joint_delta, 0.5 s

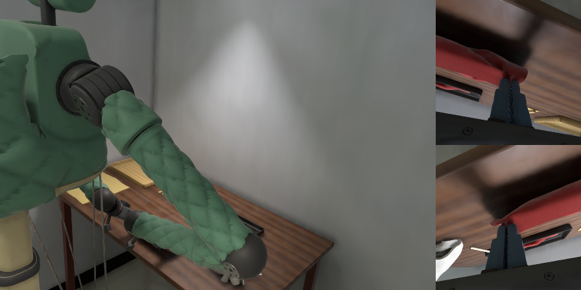R joints 23 53 -95 129 -24 -78 106, 380 -175 68, 67 1 -74, 9 99 10, 2. L joints 30 35 -102 124 -19 -92 108, 378 33 67, 67 1 -74, -11 99 -10, 2. Torso joints 936. Base. Camera -443 -1088 957, 71 60 -35, 67 -74 9

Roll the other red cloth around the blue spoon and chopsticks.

R468486483458406501542501 L476491473459421504530501 B500500500
